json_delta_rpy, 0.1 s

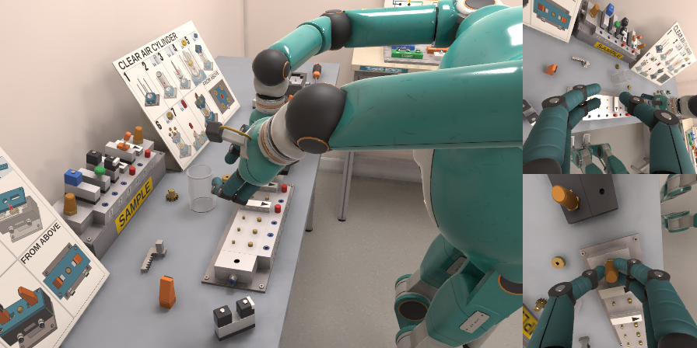R 466 58 913, 2 0 -100, -98 22 -2, 9, tips 0 -14 145, 12 13 146, -12 12 146. L 463 362 1087, 59 -49 -65, -2 -81 59, 26, tips 0 22 145, 12 -21 146, -12 -20 146. Base. Camera 292 911 1438, 18 -83 -53, -98 -21 0

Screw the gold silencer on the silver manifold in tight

{"right": {"position": {"x": -0.4, "y": -0.3, "z": -0.1}, "rotation": {"roll": 0.2, "pitch": 0.1, "yaw": -10.9}, "grip": 0.00}}
